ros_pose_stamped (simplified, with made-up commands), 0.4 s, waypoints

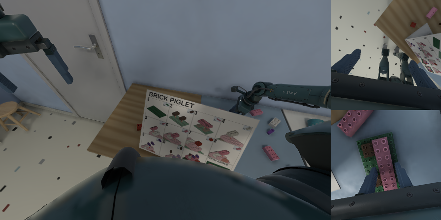R 431 -491 812, 18 19 -97, 72 -69 1, 40. L 407 199 1186, 0 0 -100, 0 -100 0, 110. Base. Head -15 50. Camera 104 -20 1366, 62 -17 -77, -26 -97 0
right_pose: {position: {x: 0.4312, y: -0.4907, z: 0.8122}, orientation: {x: -0.911, y: -0.391, z: -0.122, w: 0.049}}
right_gripper: {position: 0.0404}
left_pose: {position: {x: 0.4072, y: 0.1991, z: 1.1861}, orientation: {x: 1.000, y: 0.000, z: 0.000, w: 0.001}}
left_gripper: {position: 0.1100}
base: {forward: 0.0000, left: 0.0000, turn_left: 0.000}
head: {pan: -0.264, tilt: 0.873}

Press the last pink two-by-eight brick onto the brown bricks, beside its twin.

right_pose: {position: {x: 0.4437, y: -0.4731, z: 0.8459}, orientation: {x: -0.948, y: -0.299, z: -0.095, w: 0.048}}
left_pose: {position: {x: 0.4071, y: 0.1990, z: 1.1862}, orientation: {x: 1.000, y: 0.000, z: 0.000, w: 0.001}}
head: {pan: -0.261, tilt: 0.870}
